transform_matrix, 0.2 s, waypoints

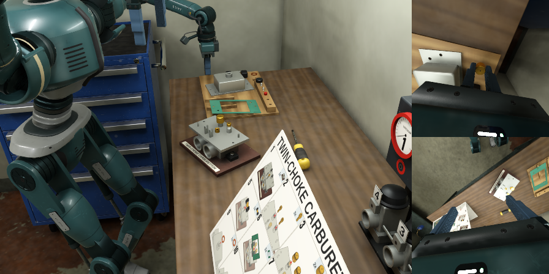R 390 -147 411, 0 0 -100, 0 100 0, 110. L 329 467 52, -1 0 -100, -36 93 1, 22. Base. Camera 738 -925 674, -25 80 -54, 96 26 -5
right matrix: -1.000 -0.001 0.000 0.390 -0.001 1.000 0.000 -0.147 0.000 0.000 -1.000 0.411; gripper: 0.110
left matrix: -0.932 -0.363 -0.013 0.329 -0.363 0.932 0.003 0.467 0.011 0.008 -1.000 0.052; gripper: 0.022
base: 0.000 0.000 0.000

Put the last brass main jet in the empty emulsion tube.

right matrix: -1.000 -0.001 0.000 0.390 -0.001 1.000 0.000 -0.148 0.000 0.000 -1.000 0.411
left matrix: -0.889 -0.458 -0.013 0.340 -0.458 0.889 0.002 0.439 0.011 0.008 -1.000 0.088; gripper: 0.016
